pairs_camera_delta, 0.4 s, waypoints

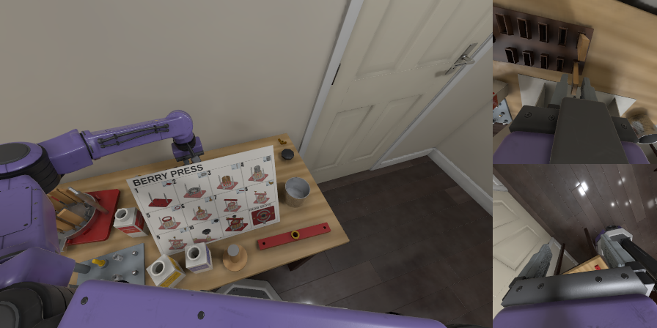R 706 2 448, 0 58 81, -15 80 -58, 94. L -199 6 752, 0 59 81, 94 -29 21, 28. Base. Head 6 54. Camera 719, 0 -58 -81

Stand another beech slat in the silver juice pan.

R: position x=+0 y=+0 z=+0 | L: position x=-1 y=-1 z=-1 rotation rx=+0.1 ry=+0.0 rz=+0.0 grip=-28 | base forward=+0 left=+0 turn_left=+0.0
